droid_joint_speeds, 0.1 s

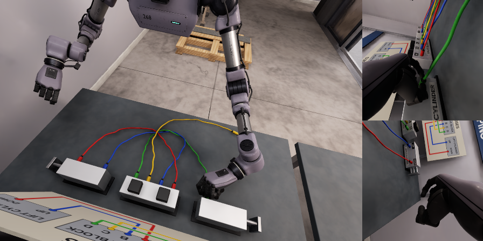R joints -23 41 132 13 -49 -16, 437 -381 162, 47 -40 -79, 76 63 13, 11, tips 15 28 109, 23 65 110, 5 44 74, -11 40 66, -27 37 59. L joints 18 28 76 84 -58 -113, 610 342 52, 71 -10 -70, -13 96 -26, 2, tips 15 -34 108, 22 -56 110, 5 -45 62, -12 -43 56, -28 -41 51. Torso joints 531. Base. Camera 777 228 700, -60 -8 -79, -24 97 9

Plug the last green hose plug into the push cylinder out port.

[0.00, 0.00, 0.00, 0.00, 0.00, 0.00, 0.88, 0.000, 0.000, 0.000, 0.000, 0.000, 0.000, 0.000, 0.000, 0.000, 0.000, 0.000, 0.000, 0.000, 0.000, 0.000, -0.03, 0.02, 0.03, 0.01, 0.01, 0.01, 0.99, 0.000, 0.000, 0.000, 0.000, 0.000, 0.000, 0.000, 0.000, 0.000, 0.000, 0.000, 0.000, 0.000, 0.000, 0.000, 0.000, 0.000, 0.000, 0.00]
